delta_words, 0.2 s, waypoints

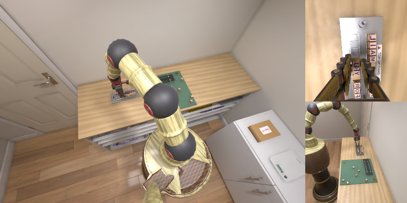R -265 945 593, -2 100 9, -28 -9 95, 21. Base. Camera 1015, 0 88 48, 100 0 0

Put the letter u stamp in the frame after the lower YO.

R down 17 near 1 close 4 B500500500
